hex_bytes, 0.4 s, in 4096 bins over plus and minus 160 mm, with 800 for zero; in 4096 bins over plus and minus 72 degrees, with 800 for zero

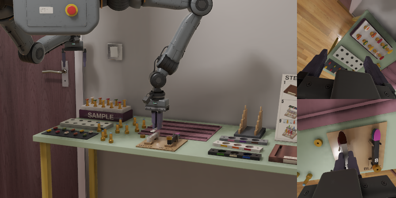R 39 517 2042, 0 100 0, 92 0 -38, 12. L -384 299 2481, 0 100 0, 99 0 13, 94. Base. Camera 582, 0 19 98, 100 0 0

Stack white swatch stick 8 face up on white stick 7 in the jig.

75D7928707F87F5800EAC800800800800800800000800800800
